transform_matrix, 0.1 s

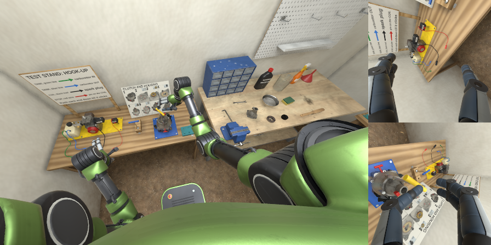R 632 27 1194, 8 81 -58, 5 58 81, 26, tips 0 -22 145, 12 21 146, -12 21 146. L 426 385 1148, 69 33 -65, -58 -28 -76, 126, tips 0 75 145, 12 -74 147, -12 -74 147. Base. Head -12 58. Camera 101 -14 1834, 52 -11 -85, -21 -98 0
right matrix: -0.995 0.055 0.083 0.632 0.100 0.581 0.808 0.027 -0.004 0.812 -0.583 1.194; gripper: 0.026; thumb: 0.000 -0.022 0.145; index: 0.012 0.021 0.146; middle: -0.012 0.021 0.146
left matrix: 0.431 -0.583 0.689 0.426 -0.902 -0.279 0.329 0.385 0.001 -0.763 -0.646 1.148; gripper: 0.126; thumb: 0.000 0.075 0.145; index: 0.012 -0.074 0.147; middle: -0.012 -0.074 0.147
base: 0.000 0.000 0.000
head: -0.208 1.014

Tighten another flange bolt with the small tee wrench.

right matrix: -0.915 -0.244 -0.321 0.642 -0.403 0.532 0.744 0.019 -0.011 0.811 -0.586 1.196
left matrix: 0.432 -0.582 0.689 0.426 -0.902 -0.280 0.329 0.385 0.002 -0.763 -0.646 1.147
